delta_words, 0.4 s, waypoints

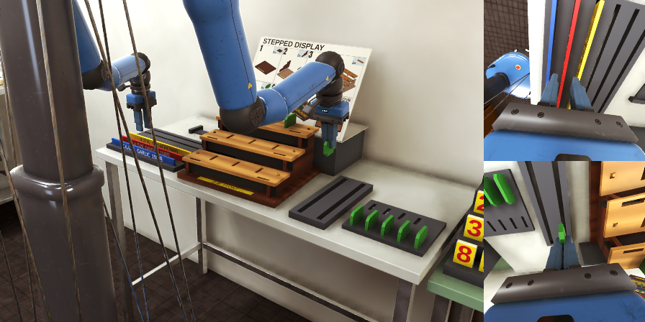R 247 461 1232, 11 98 14, -81 1 58, 7. L -346 534 1583, 0 100 0, 63 0 78, 27. Base. Camera 636, 0 39 92, 100 0 0

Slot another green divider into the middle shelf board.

R left 114 up 32 away 85 ccw 1 tipleft 1 close 7 L right 0 B500500500
